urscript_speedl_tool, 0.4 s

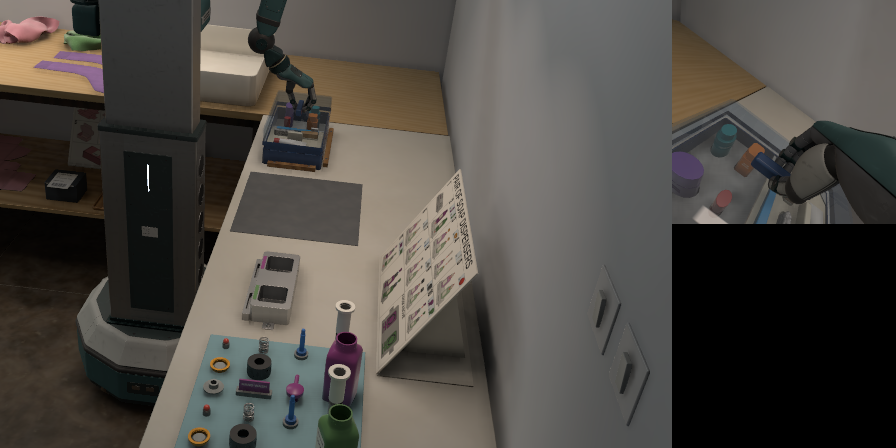R -23 896 2189, 3 99 14, 100 -2 -8, 11, tips 15 35 124, 21 61 125, 5 61 125. Base. Camera 1026, 5 51 86, 100 -10 0

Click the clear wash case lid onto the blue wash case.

speedl(in_tool([-0.004, 0.000, 0.024, -0.01, -0.01, -0.02]), a=5)
rq_move(255)
set_thumb([0.003, -0.001, 0.001])
set_index([0.000, 0.000, 0.000])
set_middle([0.000, 0.000, 0.000])
set_base([0.000, 0.000, 0.000])
